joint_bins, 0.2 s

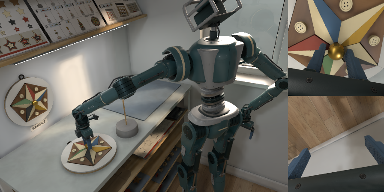R joints -44 38 -22 91 -163 36 -80, 39 -333 635, 0 2 -100, 95 33 1, 110. L joints 88 113 -122 71 102 -58 60, 111 722 917, -1 2 -100, -97 -25 1, 40. Torso joints 511. Base. Camera -879 750 1700, 82 -31 -48, -39 -92 -8

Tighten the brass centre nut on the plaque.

128 128 128 128 128 128 128 255 124 126 128 127 131 129 214 93 128 128 128 128
